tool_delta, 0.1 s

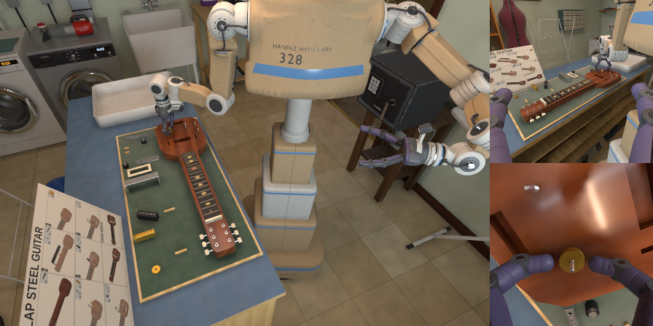R -351 831 1029, 1 100 0, -8 0 -100, 33, tips 0 -25 130, 0 25 131. L 323 516 572, -95 7 30, 30 0 96, 126, tips 0 75 146, 0 -74 147. Base. Camera 888, 0 71 70, 100 1 0

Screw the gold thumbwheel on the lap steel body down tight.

R499500500500500444488t500506501i500492500 B500500500
